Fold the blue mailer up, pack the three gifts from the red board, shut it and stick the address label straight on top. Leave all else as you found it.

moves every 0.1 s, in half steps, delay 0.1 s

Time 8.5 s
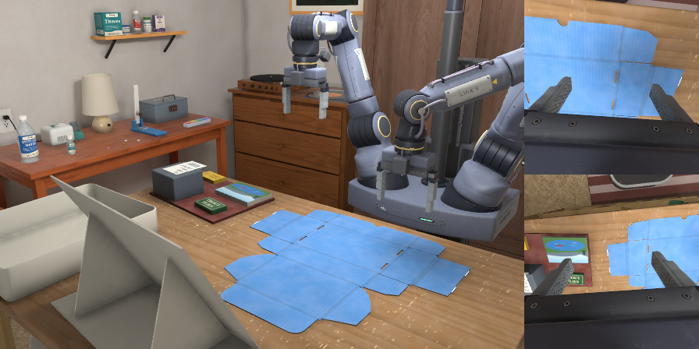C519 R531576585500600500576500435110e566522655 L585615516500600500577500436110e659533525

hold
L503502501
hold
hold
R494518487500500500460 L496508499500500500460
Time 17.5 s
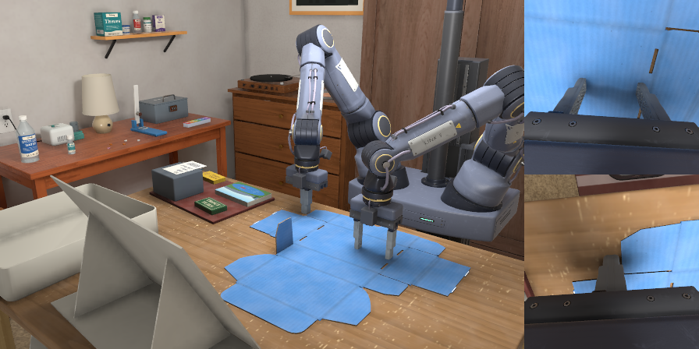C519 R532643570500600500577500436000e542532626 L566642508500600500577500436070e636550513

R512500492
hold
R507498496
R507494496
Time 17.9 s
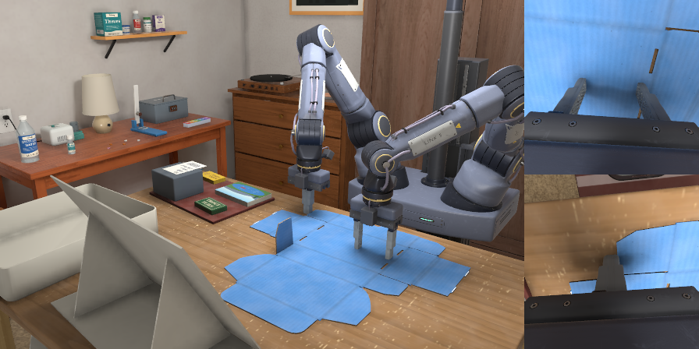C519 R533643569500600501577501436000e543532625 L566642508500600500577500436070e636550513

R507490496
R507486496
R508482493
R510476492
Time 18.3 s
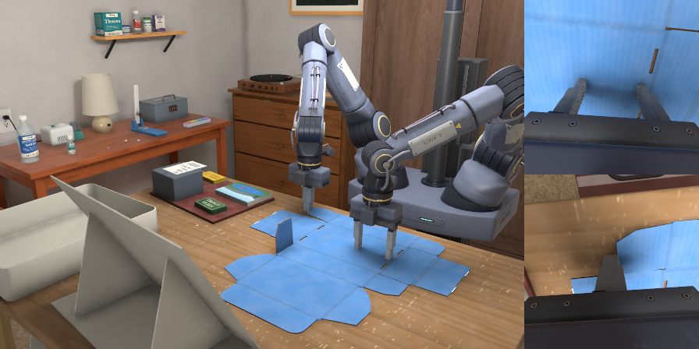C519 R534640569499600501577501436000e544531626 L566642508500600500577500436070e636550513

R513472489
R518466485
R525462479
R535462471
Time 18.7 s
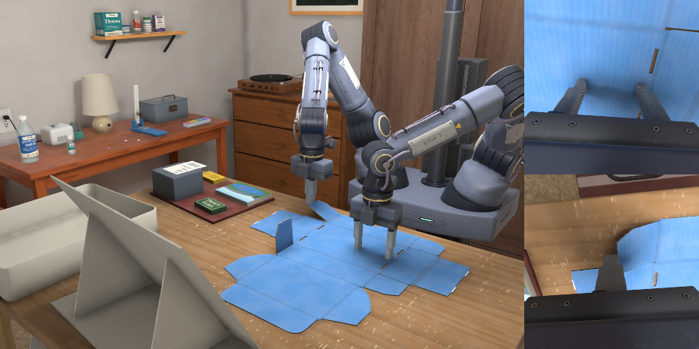C519 R535633568499600501577501436000e546529628 L566642508500600500577500436070e636550513

R541470465
R549482458
R553494457
R553506457
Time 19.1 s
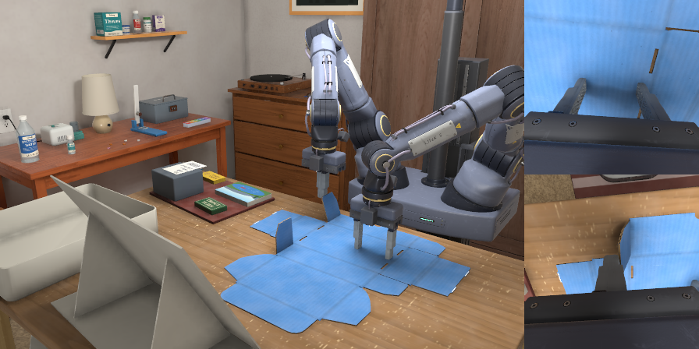C519 R544627561500600500577500436000e548528627 L566642508500600500577500436070e636550513

R553518457e497510461
R546532461
R540540468
R532546476
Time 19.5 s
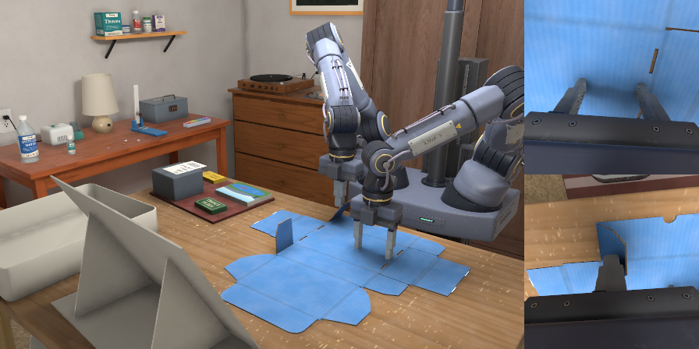C519 R554632552500600500577500436000e548530618 L566642508500600500577500436070e636550513

R522544484
R512538492
R503524495
R488502489
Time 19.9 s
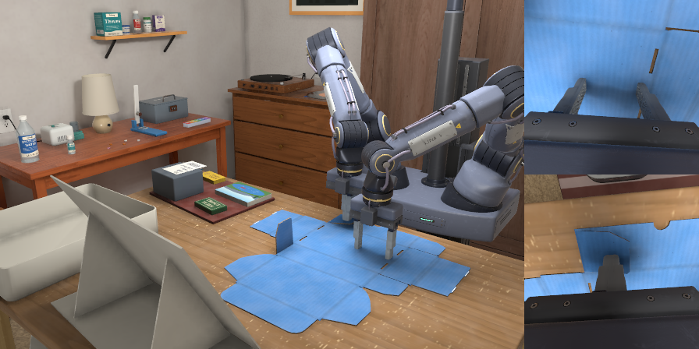C519 R558640549500600500577500436000e548533610 L566642508500600500577500436070e636550513

R471484478
R457474468
R452472465 L503520501
R464482470 L503506501
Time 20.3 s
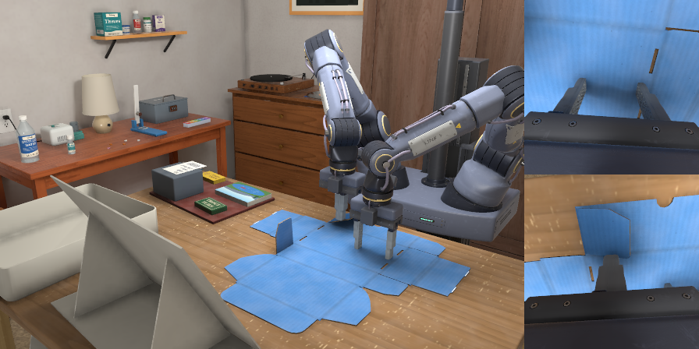C519 R551636544500600500577500436000e546535609 L566642508500600500577500436070e636550513

R479494475 L504490501
L518474498
L531464498
R503500501 L525476500
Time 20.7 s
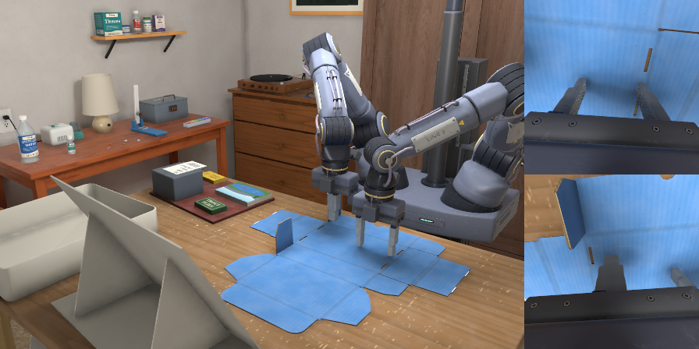C519 R547634539500600500577500436000e545537607 L568639508500600500577500436070e638548514

hold
hold
hold
hold
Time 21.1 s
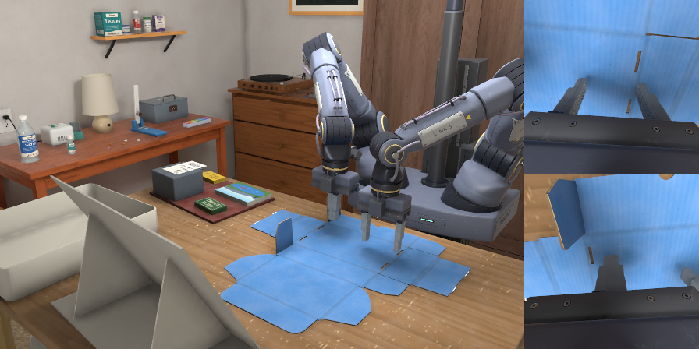C519 R547634539500600500577500436000e545537607 L570636508500600500577500436070e641546515

hold
R500506494500468500540 L535502499500500500460
R499510484500436500540 L569504498500500500460
R499512479500420500540 L589504495500500500460
R499512479500422500540 L583504497500500500500
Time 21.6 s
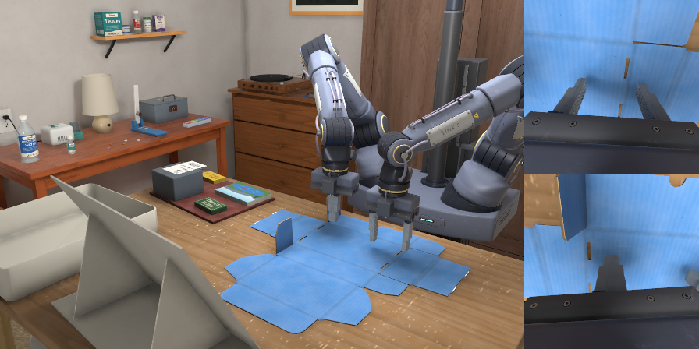C519 R547635538500600500589500455000e544538606 L577637507500600500577500436070e647543515

R497510480500420500540e475526487 L583504497
R499512479500420500540e475528487 L585506496
R497512480498422501534e479526488 L583506497
R499510479498422501500e483524487 L582504498500500500460
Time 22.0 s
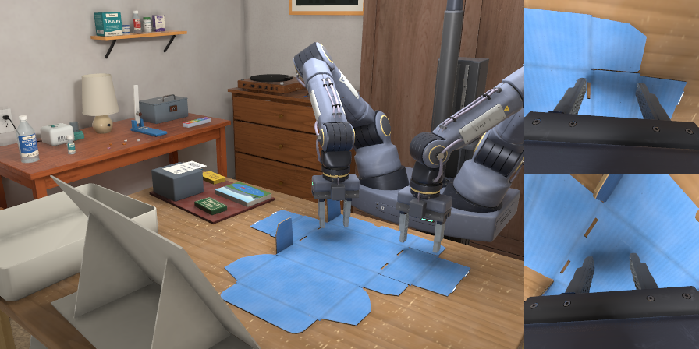C519 R546637533500600501599500510056e539544602 L595637506500600500577500436063e660538518

R498510482500422500500e483526487 L565502499500500500460
R498510482500422500500 L546506499499500498466
R497510484500438500500 L522516501499500498500
R499510490498458501500 L509526501
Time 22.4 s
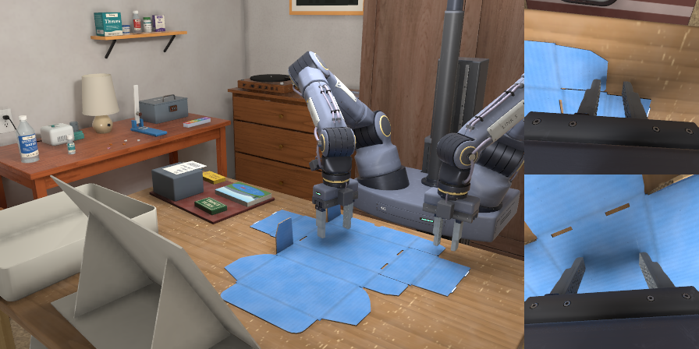C519 R546639529500600500578500562076e535550599 L609638506500600500577500436030e670534522

R501518496498476501500 L503528501
R502526499 L501522502
R501530502 L499516503
R501528502 L502514499
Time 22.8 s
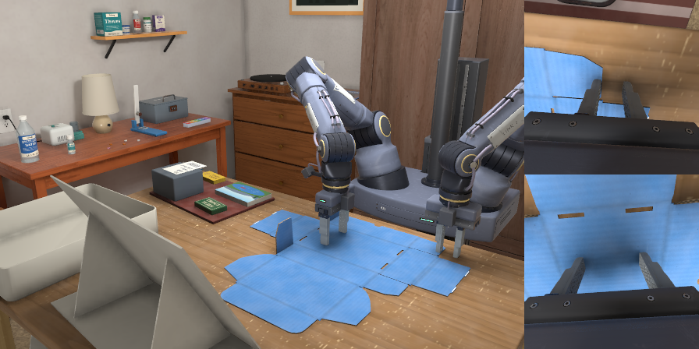C519 R546642527500600500564500577076e533553598 L609642506500600500577500436024e669535521

R499528503
hold
R499528503 L511514494
hold
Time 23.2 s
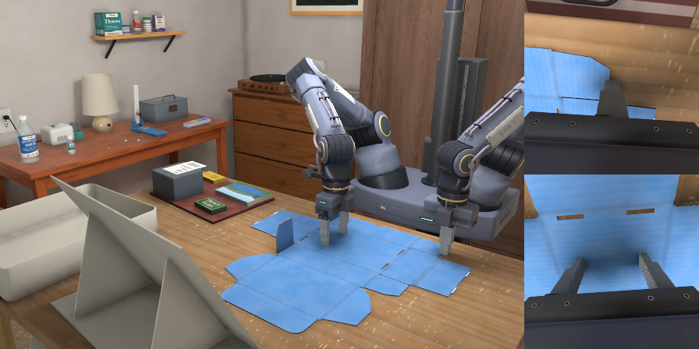C519 R546642527501600500564500577076e533553597 L608642507499600501576502436000e668536520

L510510492
L511496490
L513482487
L504488492
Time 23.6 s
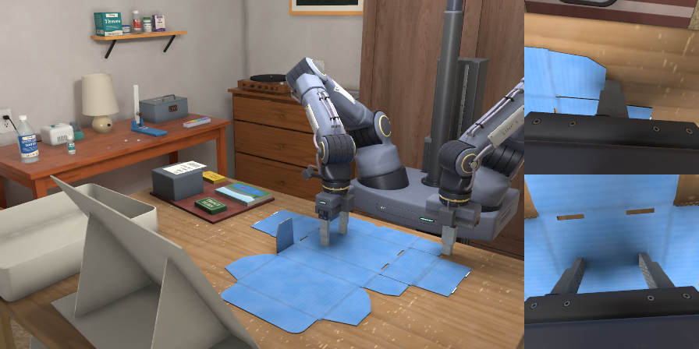C519 R546642527500600500564500577076e533553597 L610641506500600501577501436000e669536520

L499504498
L498518501
L498520501
L500516500
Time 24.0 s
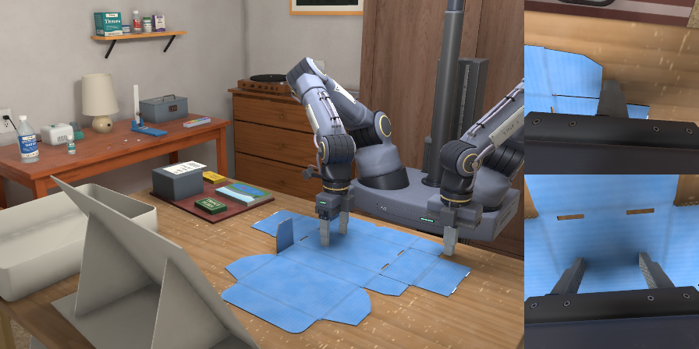C519 R546642527500600500564500577076e533553597 L610642505500600500577500436000e669536521

L500510500
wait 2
L497506503
L493504504
L490502508
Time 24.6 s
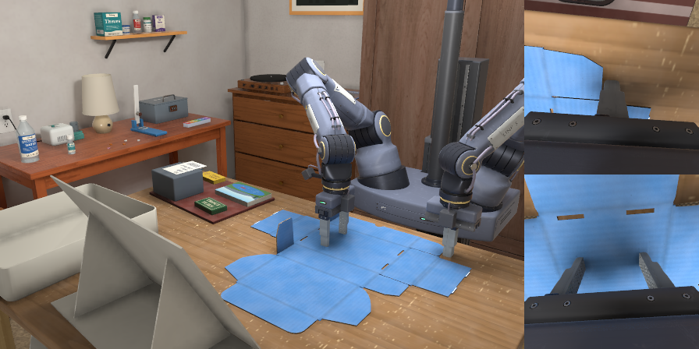C519 R546642527500600500564500577076e533553597 L610643505500600500577500436000e668536520

L489502510
L494500506
L494498506
L494494506
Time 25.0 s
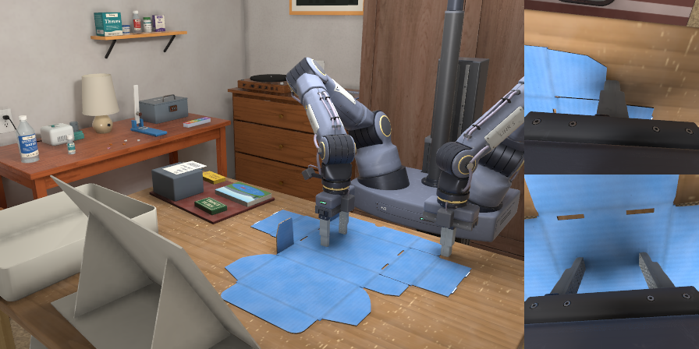C519 R546642527500600500564500577076e533553597 L609643506501600500577499436000e667536520

L494490506e512496504
L492486507
L492482509
L489476510
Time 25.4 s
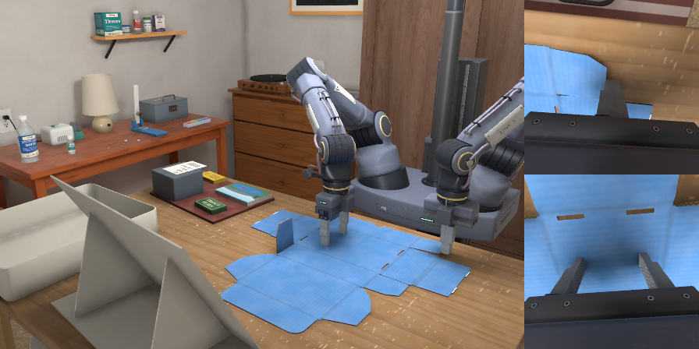C519 R546642527500600500564500577076e533553597 L608641506501600499577499436000e668536520

L487472513
L480466517
L474462524
L466462531
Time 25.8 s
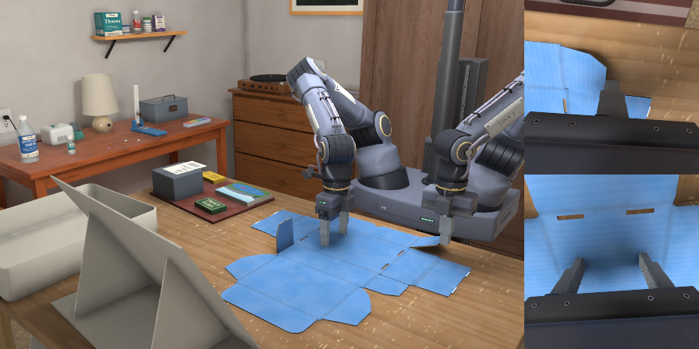C519 R546642527500600500564500577076e533553597 L607635507501600499577499436000e669534523

L459470535
L449482543
L446496546
L448506545
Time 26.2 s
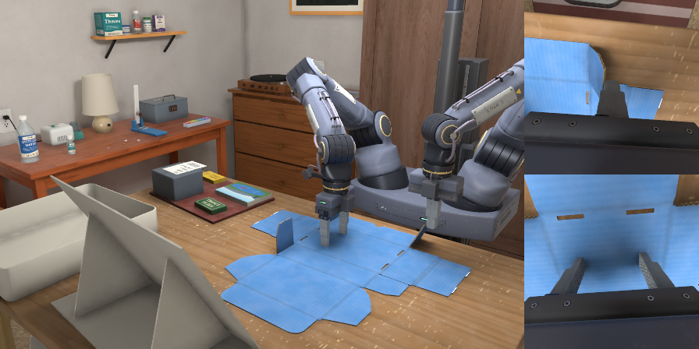C519 R546642527500600500564500577076e533553597 L599628513501600500577499436000e666532525

L451518542
L454532539
L459542535
L470546525e463520483
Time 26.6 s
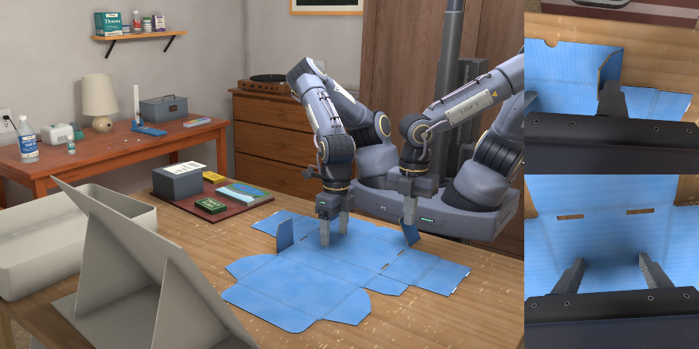C519 R546642527500600500564500577076e533553597 L589630522500600500577500436000e656534523

L479544518
L489536510
L496526508501504502500
L511510515501520502500
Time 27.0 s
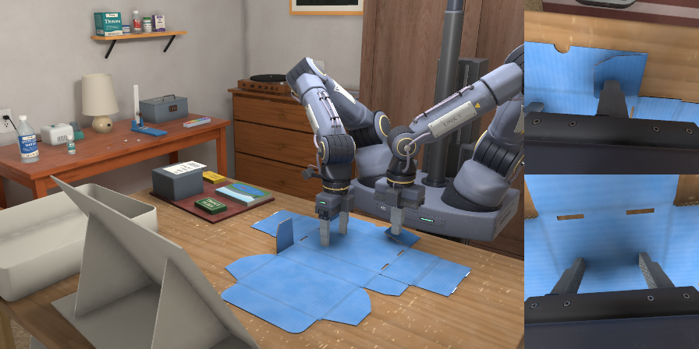C519 R546642527500600500564500577076e533553597 L584639526500600500577500436000e649538520

L525494525500542500500
L541482539500568500500
L550478547500586500500
L550480536500594500500
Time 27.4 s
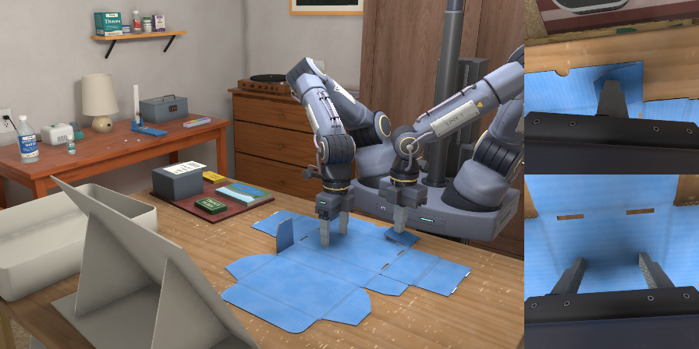C519 R546642527500600500564500577076e533553597 L588638531500600500556500417000e652537520

L543486515499594498500e551494500
L537494492499594498500e547504490
L533500480500594500500e547506488
L532500475500596500500e547506490
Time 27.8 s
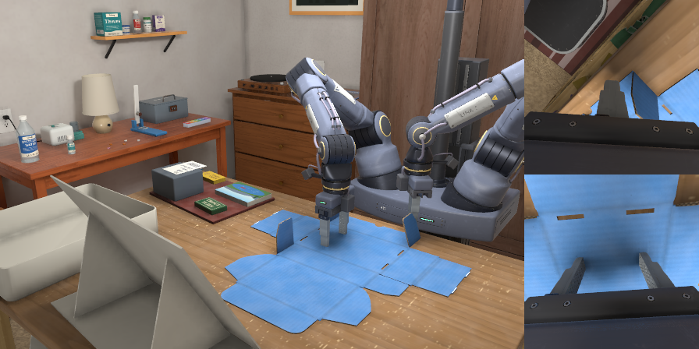C519 R546642527500600500564500577076e533553597 L598634535500600500491500400000e662536520

L528500476500588500500
L514500478500556500500
L498502482500524500500
L487500486
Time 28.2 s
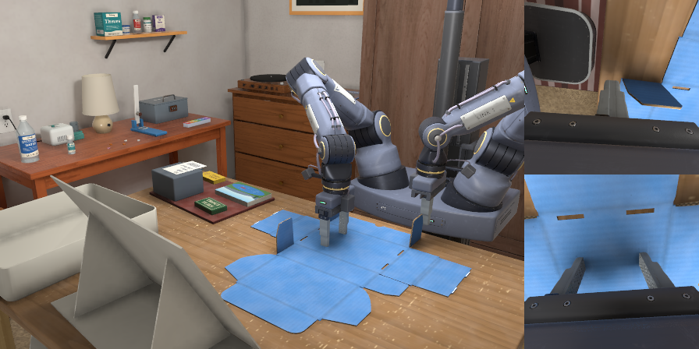C519 R546642527500600500564500577076e533553597 L603634530499600500437500422000e670537518

L484496484
L483486482
L480480479
L476476474
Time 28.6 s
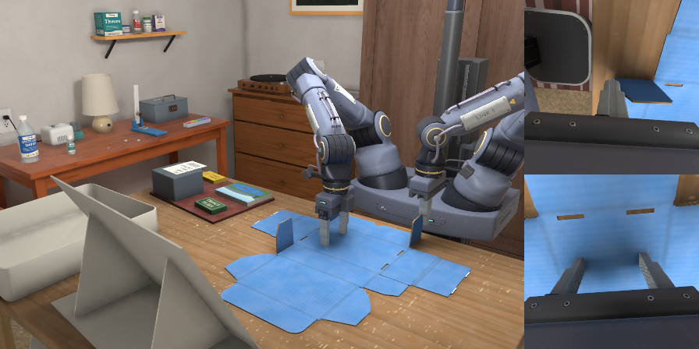C519 R546642527500600500564500577076e533553597 L601632527500600501436500423000e669538517

L473476469
L469478464
L466482461
L463490460
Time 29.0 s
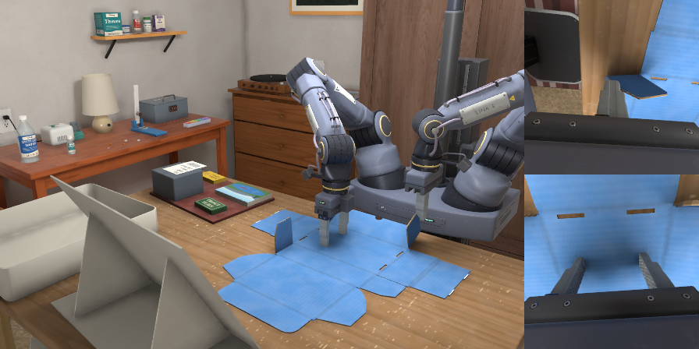C519 R546642526500600500565500576075e533553597 L597626522500600501436501423000e668539517

L465498459
L466508461
L468516462
L475522468e478524480
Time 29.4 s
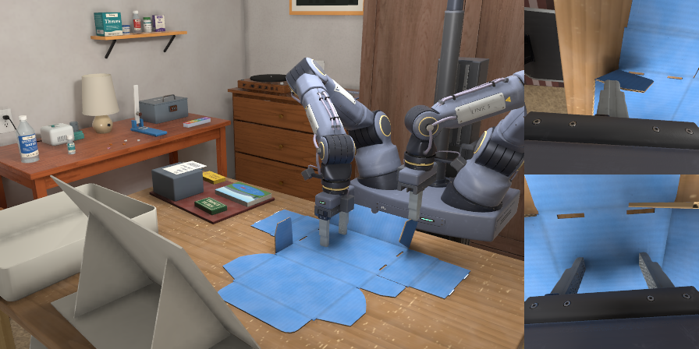C519 R546642526500600500565500576075e533553597 L590623514500600500436500423000e664542514

L480522473
L478506472
L475488464499494498500
L486478446500472500500
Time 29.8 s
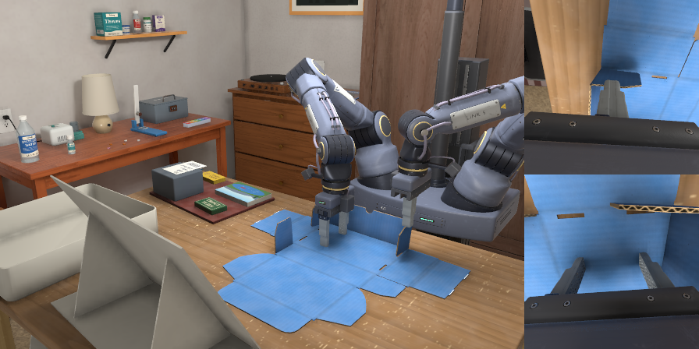C519 R546642526500600500565500576075e533553597 L585625508499600500436500423000e660546510

L503482434500448500500
L526496432500430500500
L538508438500420500500
L547516440500418500500e527492504
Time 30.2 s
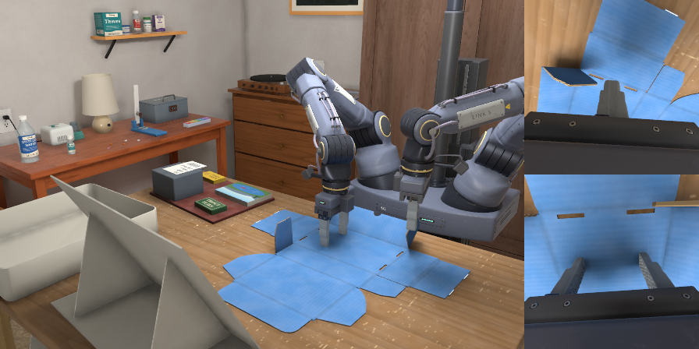C519 R546642526500600500565500576075e533553597 L585621495500600500463500407000e659546510

L548518442500418500500e526496502
L548528442500418500500e522498501
L549538445498418501500e516500499
L550548447500418500500
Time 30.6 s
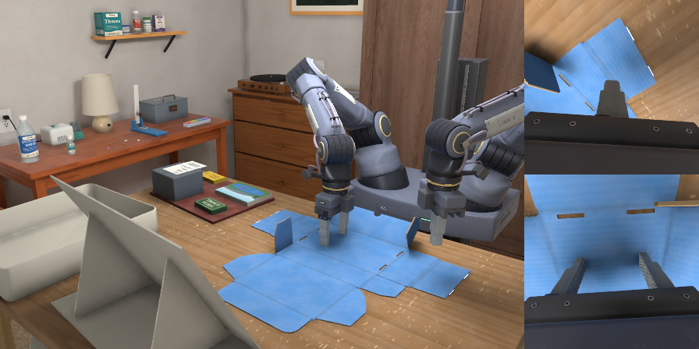C519 R546642526500600500565500576075e533553597 L595625483500600501522501402000e664545510

L549554452500422500500
L541550459499436498500
L529536473499456498500
L514532487500476500500
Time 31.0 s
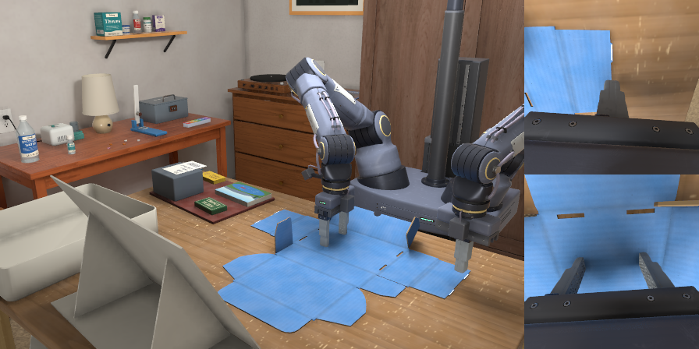C519 R546642526500600500565500576075e533553597 L604635472500600500569500428000e666547509

L505530496
L501528502
L499522503
L499516503
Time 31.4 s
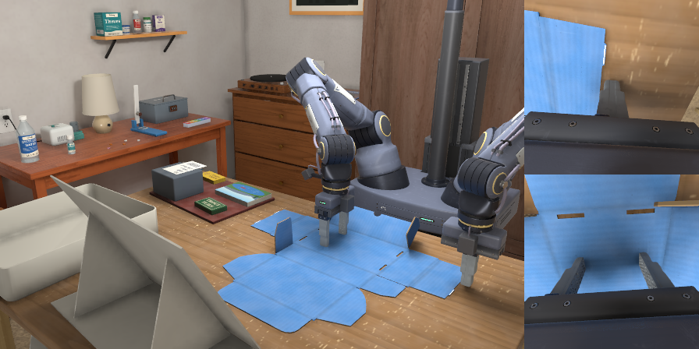C519 R546642526500600500565500576075e533553597 L606641470500600500577500436000e666549507

L501510502
hold
hold
L490504495500504500500
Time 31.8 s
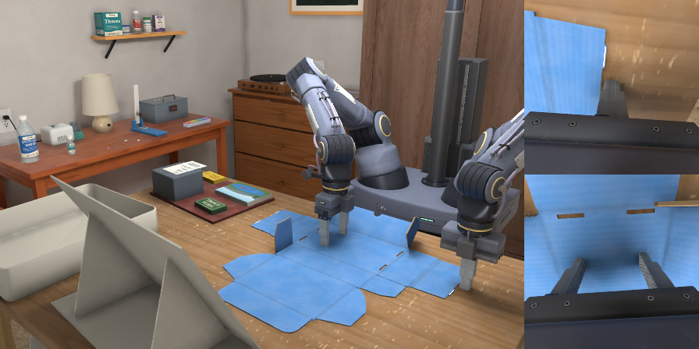C519 R546642526500600500565500576075e533553597 L606643471500600500577500436000e665549507

L480502490500506500500
L477502495500506500500
L487502504
L491500505
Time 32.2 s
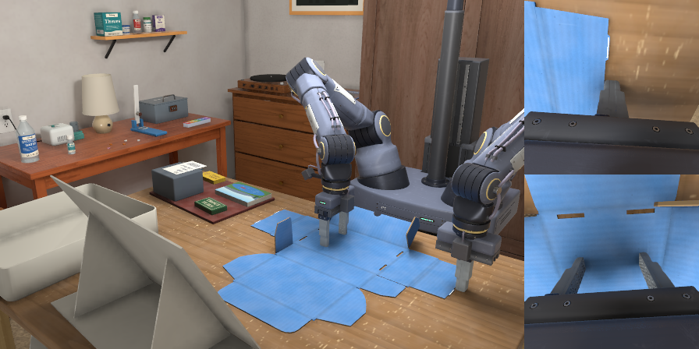C519 R546642526500600500565500576075e533553597 L603643469500600501575500433000e663551506

L495498504
L495494504501500502500
L494490506502500506500
L494486506509500514500
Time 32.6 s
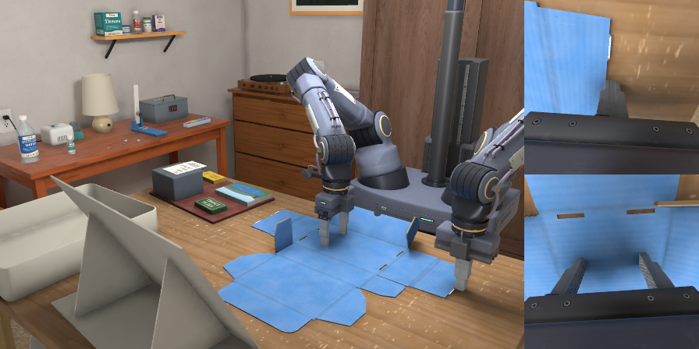C519 R546642526500600500565500576075e533553597 L603642469500600501575500434000e663551506

L492482507517500520500
L489476510524500526500
L484472514525502530500e543518490
L477468520525502530500
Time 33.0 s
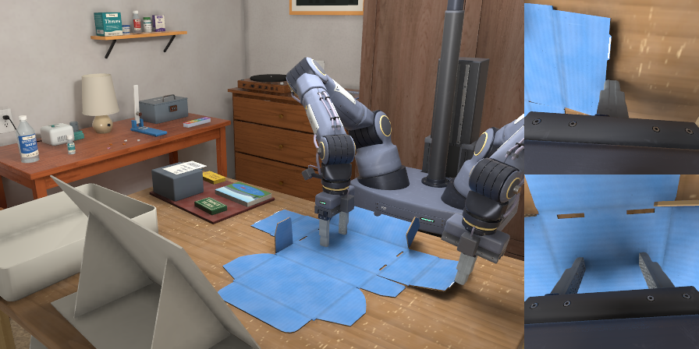C519 R546642526500600500565500576075e533553597 L603638470486598513574519435000e668552505

L471466527524500528500
L461464534521500525500
L453470541518500521500
L453486543513500514500
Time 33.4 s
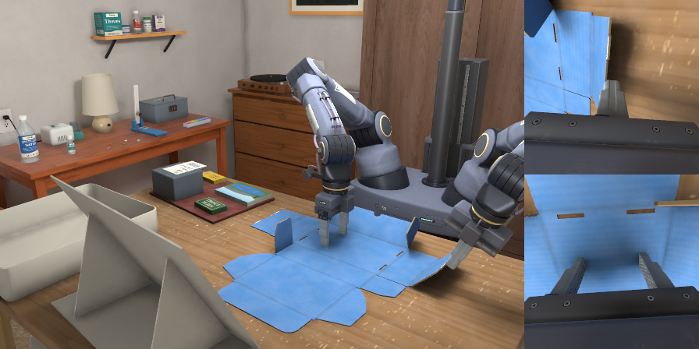C519 R546642526500600500565500576075e533553597 L597630475470591527568541439000e674555504

L458498538
L461502515497500499500
L463502489490500491500
L459502465483500482500
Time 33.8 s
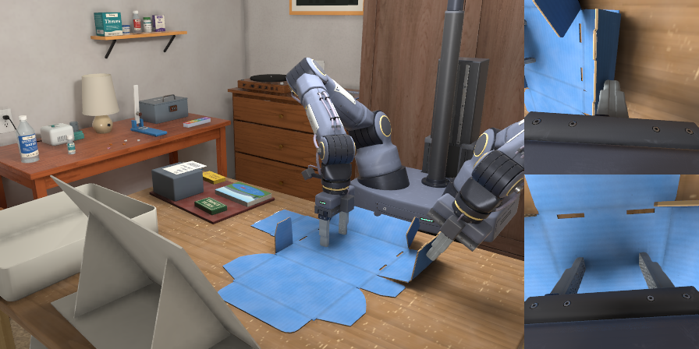C519 R546642526500600500565500576075e533553597 L589629479467590529567544440000e672555503

L451504455480500477500
L449506454477500476500
L452510457477500476500
L461522467475500477500
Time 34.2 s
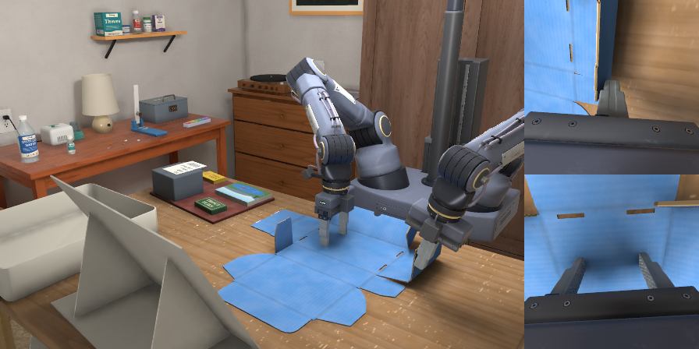C519 R546642526500600500565500576075e533553597 L580630470483597517572524435000e656557502

L473534477475500477500
L487534486480500479500
L496530493487500486500
L499530498
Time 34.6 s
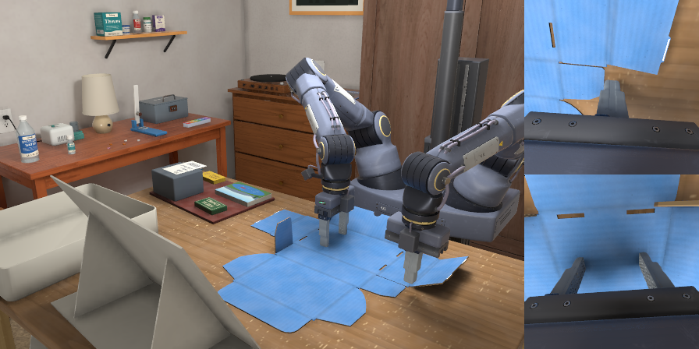C519 R546642526500600500565500576075e533553597 L575636466498600503574503433000e642560504

L500530500496500499500e500508494
L500526500
L501524502
L501518502
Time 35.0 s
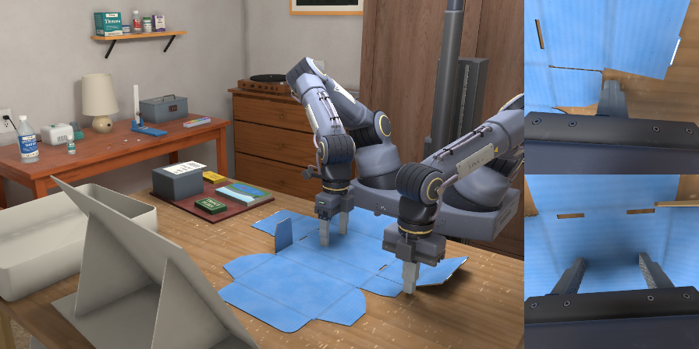C519 R546642526500600500565500576075e533553597 L575641465499600500574500433000e641562503

L501510502
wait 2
L497504503
L493502504
L490502508
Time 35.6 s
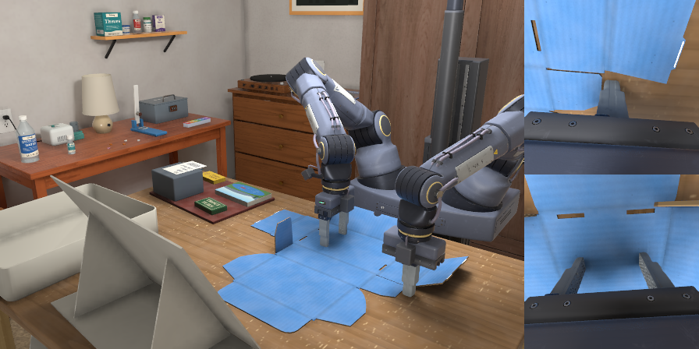C519 R546642526500600500565500576075e533553597 L575643465500600500574500433000e640563503

L489502510
L492500509
L494498506
L494494506
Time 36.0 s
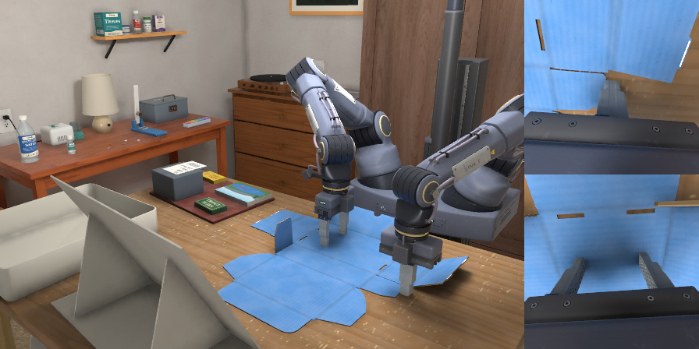C519 R546642526500600500565500576075e533553597 L574643466500600499574500433000e639563503

L494488506
L494484508
L492480509
L491476510
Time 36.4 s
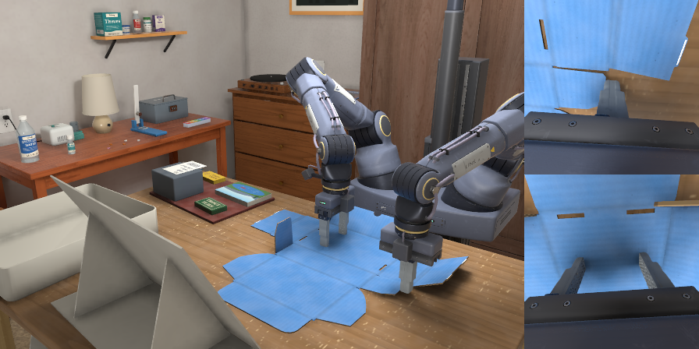C519 R546642526500600500565500576075e533553597 L574641466500600499574499433000e639562503

L487472513
L481464519
L476460523
L467462532503500501500
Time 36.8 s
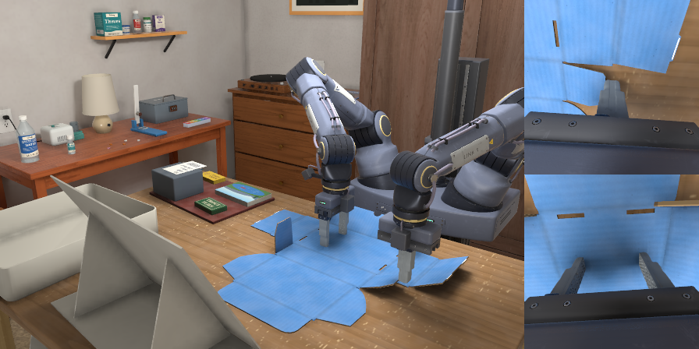C519 R546642526500600500565500576075e533553597 L573635467500600499574499433000e639560505

L460470539
L452482546
L448496547
L450506546
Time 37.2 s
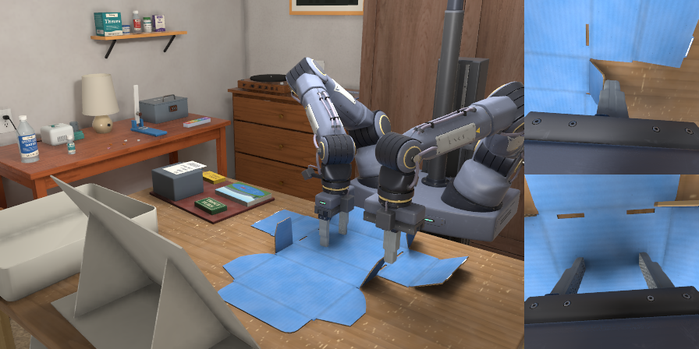C519 R546642526500600500565500576075e533553597 L565628474500600500574500433000e634558508

L450518546
L457530540e469518508
L462540536
L471546527
